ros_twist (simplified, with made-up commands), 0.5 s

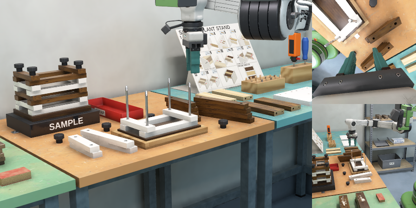R 813 -134 989, -1 1 -100, 93 -37 -1, 48. Base. Camera -577 856 1280, 83 -50 -23, -52 -85 -3

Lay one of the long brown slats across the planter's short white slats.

twist: {linear: {x: 0.024, y: -0.090, z: -0.021}, angular: {x: -0.01, y: 0.00, z: -0.72}}
gripper: {position: 0.048}
cmd_vel: {linear: {x: 0.000, y: 0.000}, angular: {z: 0.000}}
